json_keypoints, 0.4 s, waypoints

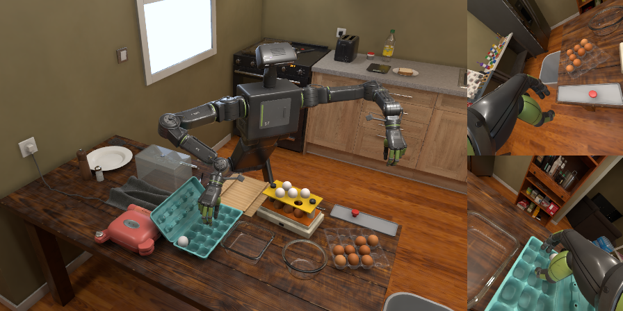R 452 -439 895, 16 -8 -98, 68 -71 17, 43, tips 15 18 124, 24 76 126, 6 76 125, -10 41 66, -21 39 59. L 522 351 1053, 0 0 -100, -95 30 0, 34, tips 15 -22 124, 24 -71 125, 6 -71 125, -10 -40 66, -21 -39 60. Base. Camera 1577 -769 1910, -80 30 -52, 35 94 1
{"right": {"points": [432.8, -429.7, 1013.1, 430.8, -416.9, 889.8, 473.4, -461.5, 900.3], "thumb": [15.2, 18.2, 124.5], "index": [23.9, 75.7, 125.8], "middle": [6.5, 75.9, 125.5], "ring": [-9.5, 40.7, 66.1], "little": [-21.0, 38.9, 59.5]}, "left": {"points": [521.9, 350.8, 1173.1, 495.9, 358.8, 1053.1, 547.5, 342.7, 1053.0], "thumb": [15.0, -22.2, 124.4], "index": [24.0, -71.2, 125.3], "middle": [6.5, -71.3, 125.0], "ring": [-9.8, -40.4, 66.2], "little": [-20.9, -39.5, 59.7]}, "base": [0.0, 0.0, 0.000]}

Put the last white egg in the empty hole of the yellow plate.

{"right": {"points": [426.9, -554.0, 978.6, 427.5, -541.0, 855.3, 462.7, -590.6, 865.7], "thumb": [15.3, 18.3, 124.5], "index": [23.9, 75.8, 125.8], "middle": [6.4, 76.0, 125.5], "ring": [-9.6, 40.7, 66.2], "little": [-20.7, 38.8, 59.5]}, "left": {"points": [522.1, 350.2, 1173.3, 495.8, 358.4, 1053.3, 548.0, 342.1, 1053.2], "thumb": [15.0, -21.4, 124.0], "index": [24.0, -71.0, 125.3], "middle": [5.8, -71.8, 125.6], "ring": [-9.9, -40.3, 65.3], "little": [-21.4, -39.5, 59.0]}, "base": [0.1, 0.0, 0.001]}
